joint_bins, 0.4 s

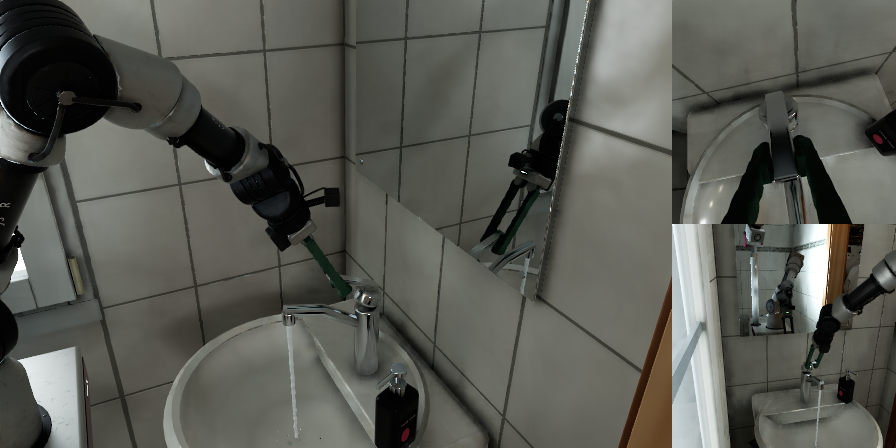R joints 34 28 51 117 -66 27 -116, 598 40 1066, 49 0 -87, -1 -100 0, 17. Torso joints 224. Camera 265 -700 1596, 36 81 -45, 91 -41 -1

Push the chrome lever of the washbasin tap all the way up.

128 128 129 127 129 129 126 153 128
